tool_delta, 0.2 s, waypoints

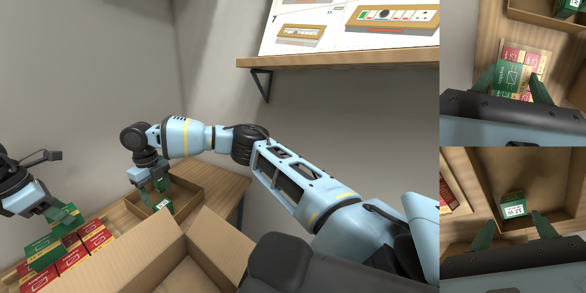R -207 361 372, 9 99 -4, 52 -1 85, 71. L -412 328 271, 17 95 25, 83 0 -56, 62. Base. Camera 477, 0 44 90, 100 0 0

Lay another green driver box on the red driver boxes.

R501503514500500500500 L497501513500500500492 B500500500
